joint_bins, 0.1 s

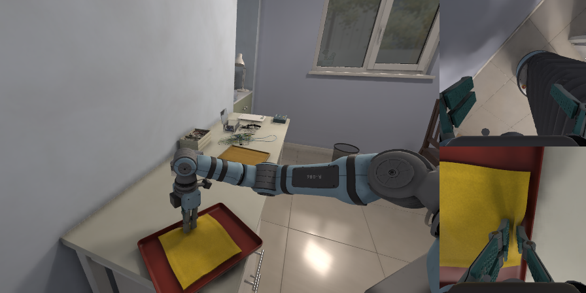R joints 29 57 74 48 -108 -30, 364 -546 779, 1 -5 -100, 26 -97 5, 12. L joints -26 139 143 -85 36 -117, 252 289 838, 0 0 -100, 0 -100 0, 120. Torso joints 204. Camera 464 -58 1277, -36 -84 -42, -92 39 1

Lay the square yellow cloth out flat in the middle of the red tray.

128 128 128 128 128 128 56 128 128 128 128 128 128 255 128
